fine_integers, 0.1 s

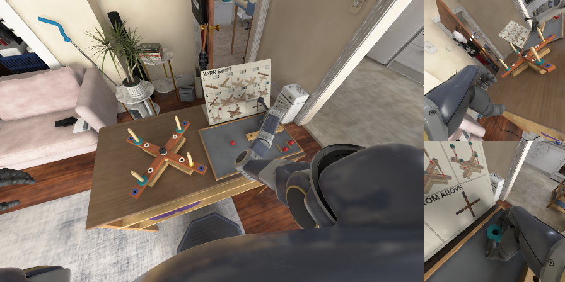R 580 -526 6, 37 13 -92, 34 -94 0, 21, tips 17 22 106, 17 71 108, 6 44 67, -10 41 60, -21 41 54. L 382 473 244, 26 -31 -91, -58 70 -41, 56, tips 15 -11 125, 21 -82 126, 4 -82 125, -13 -83 122, -27 -84 109. Base. Head -19 56. Camera 100 -21 670, 53 -18 -83, -32 -95 0
58039,-52618,559,-29661,-5162,-6009,2113,1668,2164,10634,1671,7129,10755,629,4425,6662,-982,4108,5952,-2145,4069,5386,38156,47254,24439,-9969,27629,-5918,5622,1501,-1105,12466,2114,-8243,12569,423,-8209,12524,-1263,-8284,12180,-2705,-8433,10900,0,0,0,-3285,9757

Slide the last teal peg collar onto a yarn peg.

58022,-52511,1502,-29659,-5161,-6004,612,1670,2454,10542,1693,6758,10645,631,4441,6666,-992,4125,5941,-2101,4032,5366,38177,47230,24443,-9969,27630,-5916,5622,1487,-1113,12466,2111,-8273,12558,426,-8213,12520,-1261,-8300,12182,-2703,-8448,10898,0,4,2,-3272,9747
